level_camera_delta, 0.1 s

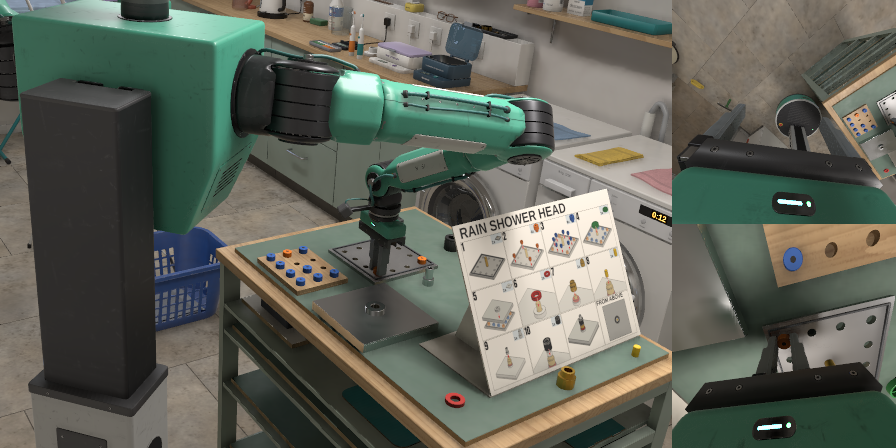R 149 798 1572, 0 100 0, -51 0 86, 18. L -407 431 1857, 0 100 0, 96 0 -27, 110. Base. Camera 837, 3 41 91, 100 -7 0

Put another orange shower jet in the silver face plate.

R500501500500512500482 L500500500500500500500 B500500500
